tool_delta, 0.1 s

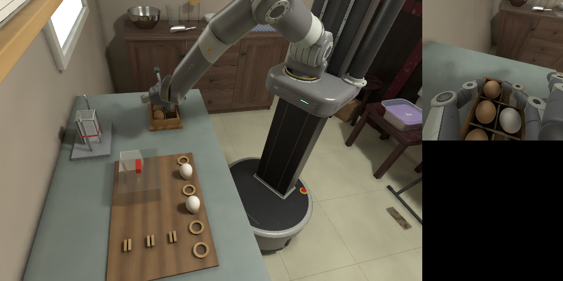R -194 593 916, -37 58 73, 89 -2 46, 38, tips 0 -32 176, 30 114 165, 0 29 178, -30 116 164. Base. Camera 676, 5 67 74, 100 -7 0

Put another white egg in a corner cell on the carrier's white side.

R498490477502500498502t500500500i500509494m500500500r500505496 B500500500
